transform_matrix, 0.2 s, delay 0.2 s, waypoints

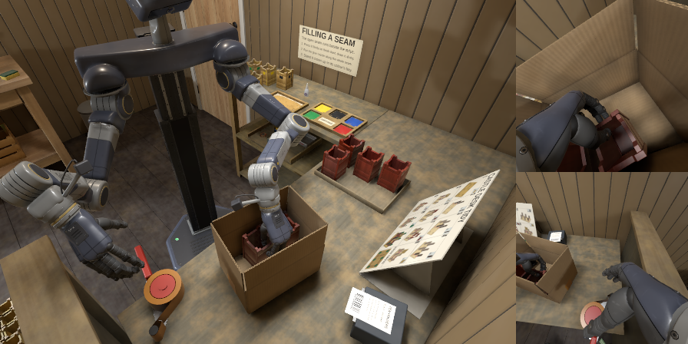R 572 -261 303, -17 49 -86, 99 9 -14, 96, tips 15 -12 123, 21 106 124, 4 107 125, -13 107 122, -29 105 102. L 608 74 101, -16 -17 -97, -97 -17 19, 16, tips 15 -31 124, 24 -63 126, 6 -62 126, -10 -41 65, -22 -39 59. Base. Camera 1048 -147 862, -67 31 -67, 44 90 -3
right matrix: -0.006 0.986 -0.168 0.572 0.869 0.088 0.487 -0.261 0.495 -0.143 -0.857 0.303; gripper: 0.096; thumb: 0.015 -0.012 0.123; index: 0.021 0.106 0.124; middle: 0.004 0.107 0.125; ring: -0.013 0.107 0.122; little: -0.029 0.105 0.102
left matrix: 0.200 -0.967 -0.156 0.608 -0.969 -0.173 -0.174 0.074 0.142 0.186 -0.972 0.101; gripper: 0.016; thumb: 0.015 -0.031 0.124; index: 0.024 -0.063 0.126; middle: 0.006 -0.062 0.126; ring: -0.010 -0.041 0.065; little: -0.022 -0.039 0.059
base: 0.000 0.000 0.000

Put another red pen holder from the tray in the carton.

right matrix: 0.000 0.985 -0.170 0.572 0.867 0.085 0.490 -0.260 0.498 -0.147 -0.855 0.303; middle: 0.004 0.107 0.126; little: -0.028 0.104 0.102
left matrix: 0.203 -0.966 -0.160 0.608 -0.969 -0.175 -0.173 0.074 0.139 0.190 -0.972 0.116; thumb: 0.015 -0.031 0.125; ring: -0.010 -0.040 0.066; little: -0.021 -0.039 0.059
base: 0.000 -0.001 0.000
